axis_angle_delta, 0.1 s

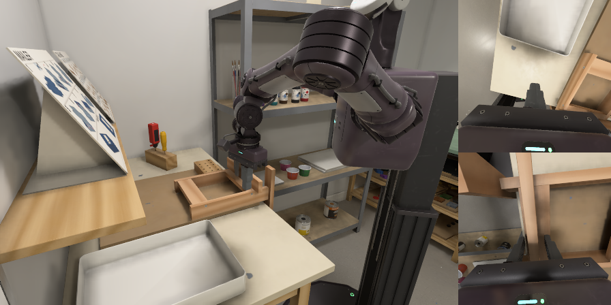R 467 -127 102, 0 0 -100, 78 62 0, 40. L 396 201 218, 0 0 -100, 77 -63 0, 0. Base. Camera 294 861 574, 21 -91 -36, -97 -22 -1

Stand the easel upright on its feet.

right position: 0.0 0.0 -1.0
left position: 0.0 0.0 -0.1; rotation: -0.14 0.10 -0.98 0.5; gripper: 0.0
base: 0.0 0.0 0.0
